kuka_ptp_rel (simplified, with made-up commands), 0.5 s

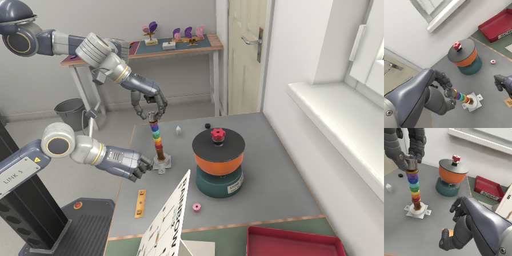R joints 49 34 -77 104 26 -67 46, 504 -78 94, 1 37 -93, 100 -1 1, 29, tips 16 17 107, 16 78 108, 6 44 74, -10 40 66, -22 39 60. L joints 17 74 -74 93 37 -98 74, 538 43 210, 0 0 -100, -98 -19 0, 30, tips 16 -25 124, 24 -69 125, 6 -69 125, -10 -40 66, -22 -39 60. Torso joints 549. Base. Camera 769 -540 585, -15 80 -58, 99 12 -8

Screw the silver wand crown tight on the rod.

L: PTP_REL {A1 -2.45, A2 0.02, A3 0.52, A4 -1.96, A5 -1.25, A6 -3.92, A7 5.27}
L: GRIP(30.1)
L: SET_thumb({thumb_x -0.1, thumb_y 3.7, thumb_z 0.6})
L: SET_index({index_x 0.5, index_y -1.9, index_z 0.5})
L: SET_middle({middle_x 0.0, middle_y -1.4, middle_z 0.6})
L: SET_little({little_x 0.9, little_y 0.0, little_z -0.1})
